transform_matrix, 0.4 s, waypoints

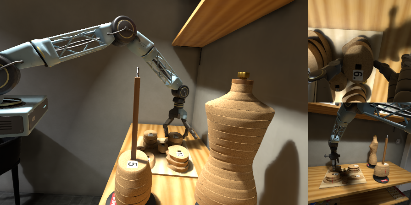R 874 111 75, 0 -1 -100, 90 -43 0, 83, tips 0 -57 176, 30 118 163, 0 49 178, -30 118 163. Camera 329 -734 449, 40 90 -17, 92 -40 7
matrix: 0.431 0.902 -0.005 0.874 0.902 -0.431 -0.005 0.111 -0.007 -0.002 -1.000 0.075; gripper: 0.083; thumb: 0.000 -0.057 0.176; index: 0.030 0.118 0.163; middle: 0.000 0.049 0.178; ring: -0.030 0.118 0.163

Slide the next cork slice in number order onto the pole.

matrix: 0.435 0.901 -0.009 0.874 0.901 -0.435 -0.001 0.111 -0.005 -0.007 -1.000 0.087; gripper: 0.068; thumb: 0.000 -0.040 0.174; index: 0.030 0.105 0.171; middle: 0.000 0.023 0.173; ring: -0.030 0.109 0.170
